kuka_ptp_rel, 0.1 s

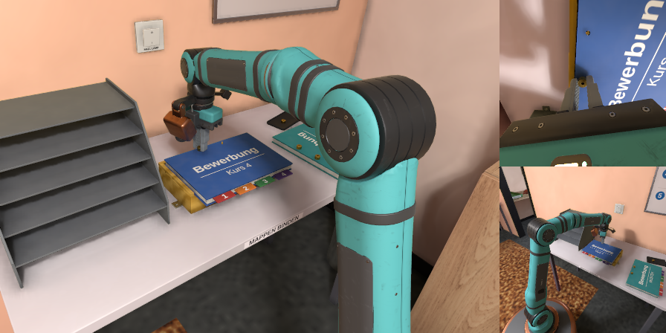R joints 15 13 92 0 74 -118, 762 -187 97, 0 1 -100, -98 -22 0, 15. Base. Camera 60 382 641, 56 -62 -56, -70 -70 8

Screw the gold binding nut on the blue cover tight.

PTP_REL {A1 0.00, A2 -0.03, A3 0.04, A4 0.00, A5 -0.02, A6 11.94}
GRIP(11.0)
